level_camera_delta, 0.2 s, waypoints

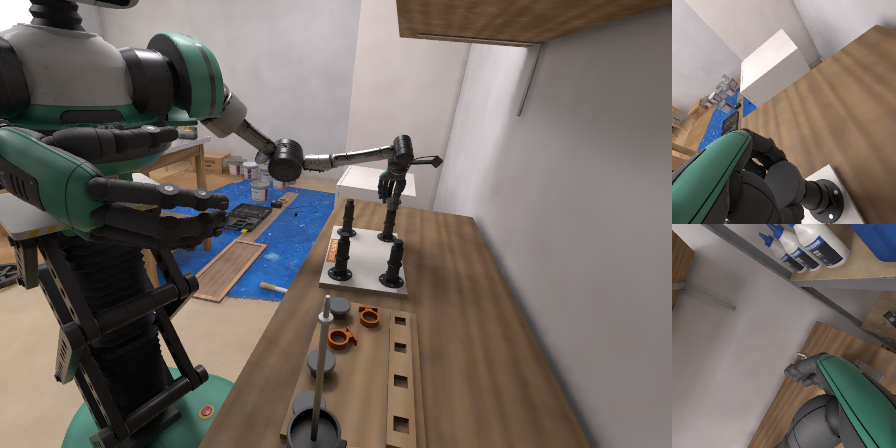R -136 93 303, 72 3 69, 63 39 -67, 96, tips 15 -12 123, 21 106 124, 4 106 125, -13 107 122, -28 104 102. L 222 356 972, 0 100 -1, -7 -1 -100, 38, tips 15 -20 124, 21 -74 125, 4 -71 125, -12 -67 121, -27 -71 109. Base. Camera 503, 4 42 91, 100 -9 0

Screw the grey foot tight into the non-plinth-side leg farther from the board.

R500500500 L500501500500505499482t500490499i500504500m500500499r500500500l500501500 B500500500
